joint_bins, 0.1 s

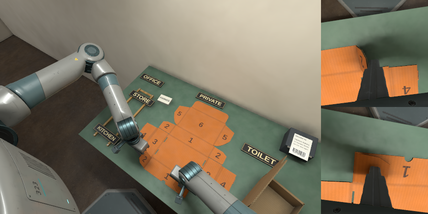R joints 78 46 -119 119 65 -53 72, 442 -199 21, -2 16 -99, -16 97 16, 0. L joints 81 18 -117 121 65 -69 120, 404 37 61, 0 -2 -100, -16 99 -2, 0. Torso joints 814. Base. Camera 287 -339 946, 35 46 -81, 71 -70 -9

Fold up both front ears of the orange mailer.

128 128 128 128 128 128 128 0 123 125 129 123 122 132 128 0 128 128 128 128
